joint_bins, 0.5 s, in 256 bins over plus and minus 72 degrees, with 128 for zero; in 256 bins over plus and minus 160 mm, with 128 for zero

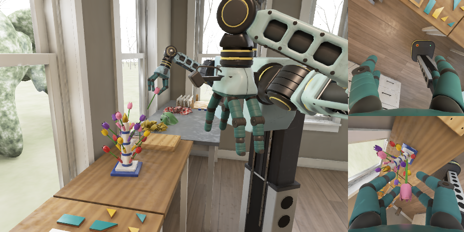R joints 114 134 -83 119 -74 97 -15, 256 -508 405, 42 22 -88, -90 -4 -44, 40, tips 19 -28 131, 19 28 131, -19 18 132, -19 -19 132. L joints 127 91 -93 132 -67 115 -44, 296 331 447, 0 0 -100, 0 -100 0, 112, tips 19 66 131, 19 -66 131, -19 -66 131, -19 66 131. Torso joints 811. Base. Camera 537 721 604, -29 -92 -26, -96 30 1

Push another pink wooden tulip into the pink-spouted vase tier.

129 126 113 158 115 107 129 93 128 128 128 128 128 128 128 128 128 128 128 128 128 128 128 128 128 128 128 255 128 128 128 128 128 128 128 128 128 128 128 128 128 128 128 128
